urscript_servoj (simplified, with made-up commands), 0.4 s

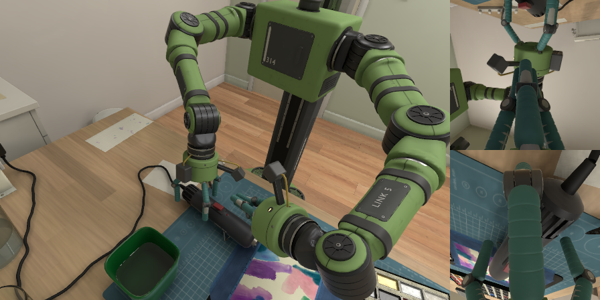R joints 94 -3 -116 66 -82 53 -83, 549 96 30, 20 19 -96, -44 -86 -26, 102. L joints 85 42 -102 47 -20 91 -84, 541 206 149, -18 -88 -45, 94 -2 -34, 2. Torso joints 644. Camera 800 376 544, -58 -49 -65, -69 71 8
right: servoj([1.6352, -0.0468, -2.0265, 1.1591, -1.4368, 0.9236, -1.4561])
right: rq_move(0)
left: servoj([1.4815, 0.7376, -1.7830, 0.8147, -0.3411, 1.5848, -1.4574])
left: rq_move(250)
set_torso([0.644])

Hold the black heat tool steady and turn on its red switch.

left: servoj([1.4606, 0.7594, -1.7912, 0.8511, -0.3092, 1.5371, -1.3347])
left: rq_move(254)
